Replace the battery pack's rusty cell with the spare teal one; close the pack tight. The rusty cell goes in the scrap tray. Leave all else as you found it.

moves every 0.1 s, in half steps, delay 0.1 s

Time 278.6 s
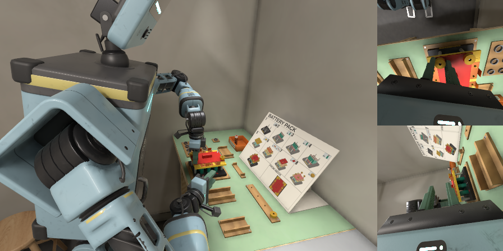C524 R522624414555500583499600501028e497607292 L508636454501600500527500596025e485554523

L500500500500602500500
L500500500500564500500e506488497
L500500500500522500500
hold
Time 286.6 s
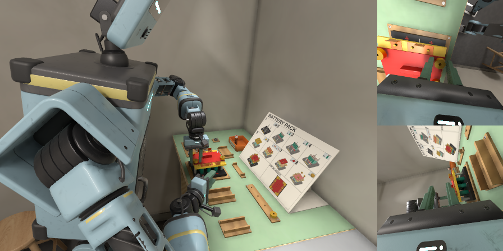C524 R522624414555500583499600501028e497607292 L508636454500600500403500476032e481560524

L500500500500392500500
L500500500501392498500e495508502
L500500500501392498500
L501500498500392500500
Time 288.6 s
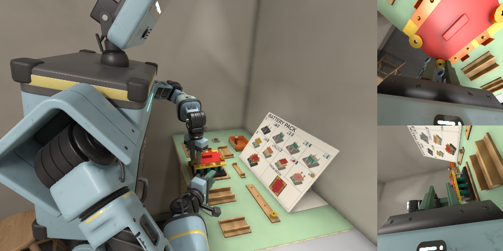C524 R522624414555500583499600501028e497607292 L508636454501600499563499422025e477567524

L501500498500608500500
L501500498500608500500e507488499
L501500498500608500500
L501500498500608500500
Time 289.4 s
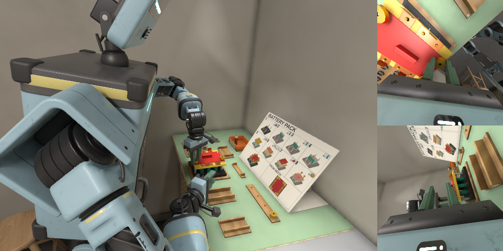C524 R522624414555500583499600501028e497607292 L508636454500600500418500443025e480562524

L501500498500608500500e508484497
L501500498500610500500
L501500498500610500500
L499500497500608500500
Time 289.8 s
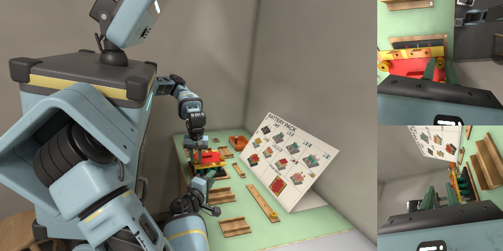C524 R522624414555500583499600501028e497607292 L508636454501600500402501521025e482559523

L499500497500608500500e510486498
L499500497500610500500
L499500497500610500500
L498500499500608500500
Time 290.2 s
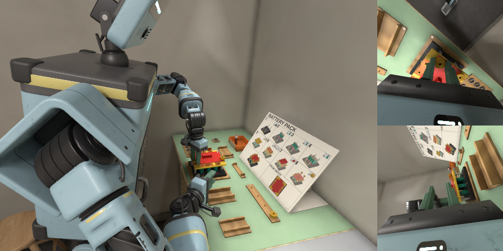C524 R522624414555500583499600501028e497607292 L508636454501600500449500586025e483557523

L498500499500608500500e509484496
L498500499500610500500
L498500499500610500500
L498500499502608501500
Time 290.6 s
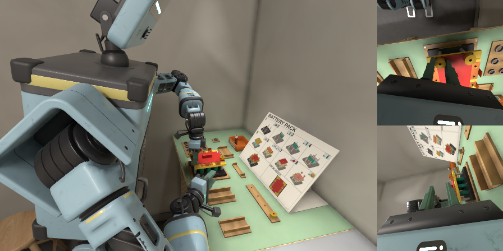C524 R522624414555500583499600501028e497607292 L508636454501600500528500596025e484554523

L498500499502600501500e512482495
L500500500500564500500
hold
hold
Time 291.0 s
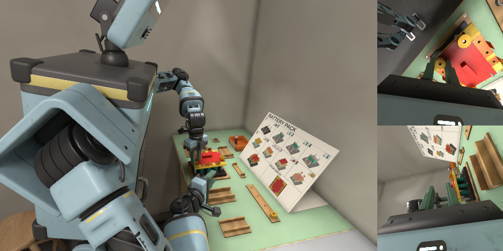C524 R522624414555500583499600501028e497607292 L508636454501600500576499565025e486551522

hold
L500500500500454500510
L500500500500410500508
L500500500500394500500
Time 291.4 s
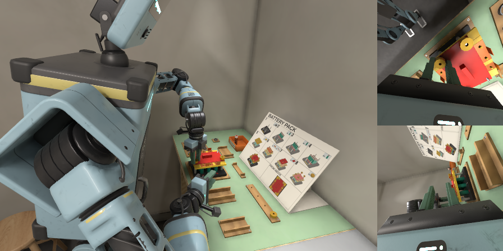C524 R522624414555500583499600501028e497607292 L508636454501600500559500580034e486552522

L500500500500392500500e495512502
L500500500500390500500
L500500500500390500500
L497502501500392500500
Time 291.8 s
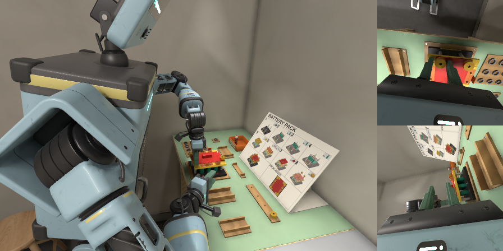C524 R522624414555500583499600501028e497607292 L508636454501600500482500598033e484555523

L500500500500392500500e495508502
L500500500500392500500
L501500498500392500500
L500502500500392500500
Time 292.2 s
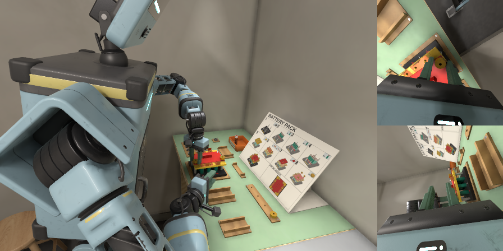C524 R522624414555500583499600501028e497607292 L508636454500600500416500554033e483557523

L500500500498392499500e494508503
L500500500498392499500
L500500500500392500500
L500498500500392500500
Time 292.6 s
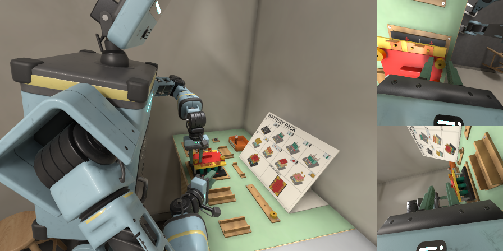C524 R522624414555500583499600501028e497607292 L508636454501600499403500476033e481560524

L500500500500392500500e496508500
L500500500500392500500
L500500500500392500500
L500500500500392500500
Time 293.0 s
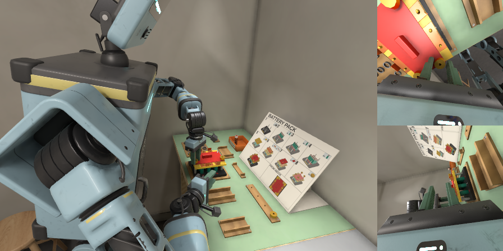C524 R522624414555500583499600501028e497607292 L508636454501600499451500413033e480562524

L500500500500392500500e496508500
L500500500500392500500
L500500500500392500500
L500502500500392500500
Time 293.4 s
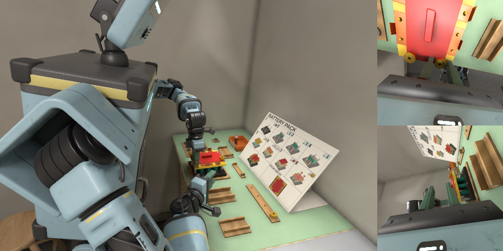C524 R522624414555500583499600501028e497607292 L508636454501600499530499405033e478565524

L500500500500392500500e498508499
L500500500500392500500
L500500500500398500500
L500500500500430500500
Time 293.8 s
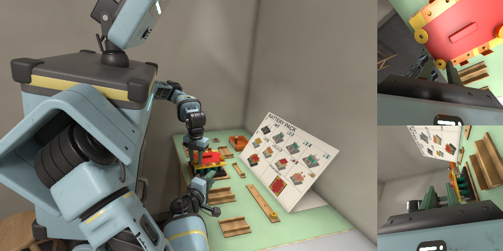C524 R522624414555500583499600501028e497607292 L508636454501600500590499456033e477567524

L500500500500468500483
L500500500500494500500
L500500500500512500500
L500500500500550500500e504488500
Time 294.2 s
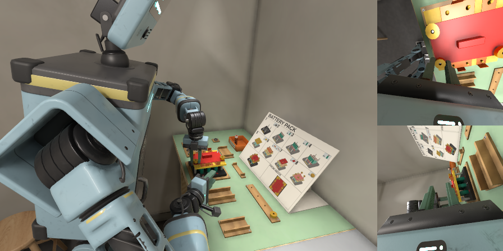C524 R522624414555500583499600501028e497607292 L508636454501600500597499476025e476569524

L500500500500590500500
L500500500500608500500
L500500500500610500500
L500500500500610500500e510486498
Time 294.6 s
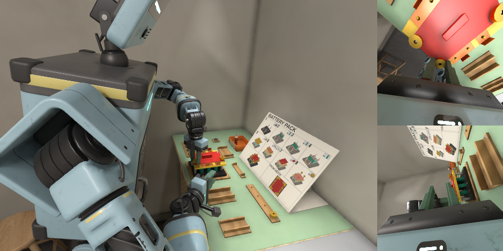C524 R522624414555500583499600501028e497607292 L508636454501600499562499422025e477567524

L501500498500608500500
L501500498500610500500
L501500498500610500500
L501500498500610500500e508488497
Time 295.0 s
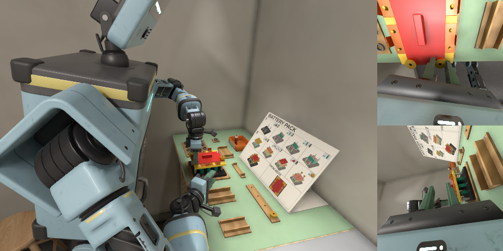C524 R522624414555500583499600501028e497607292 L508636454501600499485499401025e479564524

L501500498500610500500
L501500498500610500500
L501500498501610498500e510488498
L501500498500610500500
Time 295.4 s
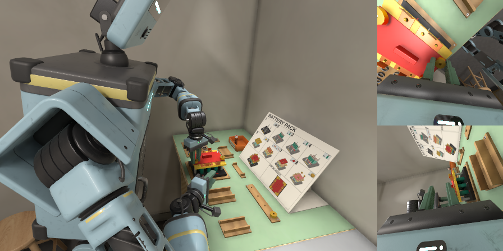C524 R522624414555500583499600501028e497607292 L508636454500600500417500444025e480562524

L501500498500610500500
L501500498500610500500e507486499
L501500498500610500500
L499500497500610500500
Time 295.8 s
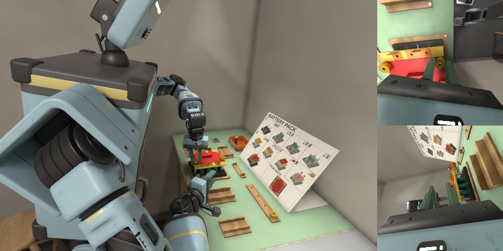C524 R522624414555500583499600501028e497607292 L508636454501600500403501523025e482559524

L499500497500610500500
L499500497500610500500e508484497
L499500497500610500500
L499500497500610500500
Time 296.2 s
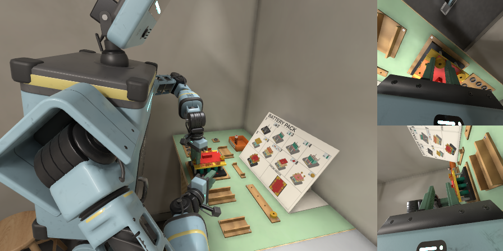C524 R522624414555500583499600501028e497607292 L508636454501600500451501587025e483557523

L498500499500610500500
L498500499502610501500e512484495
L498500499502608501500
L498500499500596500500
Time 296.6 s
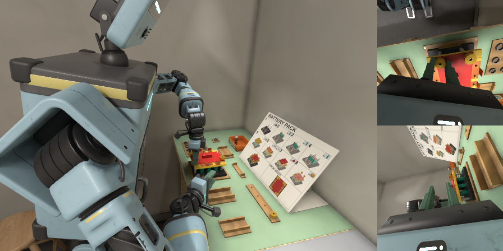C524 R522624414555500583499600501028e496607292 L508637454501600500530500595026e484554523

L500500500500578500500
L501500498500554500500
L501500498500538500500e509490496
L500500500500522500500
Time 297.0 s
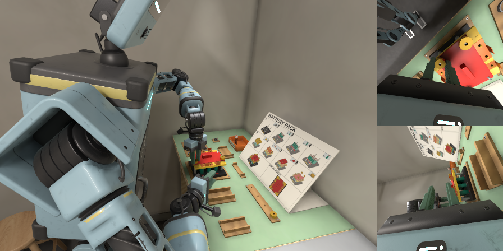C524 R522624414555500583499600501028e497607292 L508637454501600500572499569025e485552522

hold
hold
hold
L500500500500502500510
L500500500500502500507
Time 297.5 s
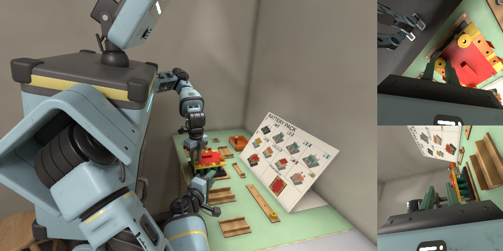C524 R522624414555500583499600501028e497607292 L508637454501600500576499565025e486551522

hold
hold
L500496500500498500500
L502476496500490500500
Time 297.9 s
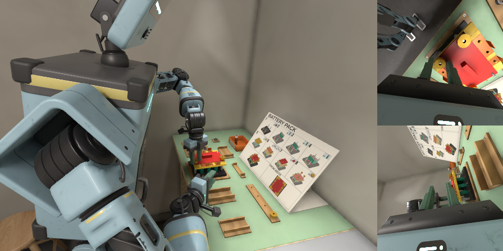C524 R522624414555500583499600501028e497607292 L508637454501600500576499564032e486551522

L510456489500482500500
L536464467500472500500
L562484442500466500503
L578498428502466501500
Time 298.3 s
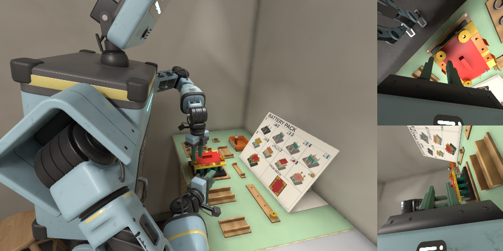C524 R522624414555500583499600501028e497607292 L511630451501600500567499574032e489548520

L582504426500466500500
L579512426498464499500e569508424
L578516428498464499500
L578520428500466500500
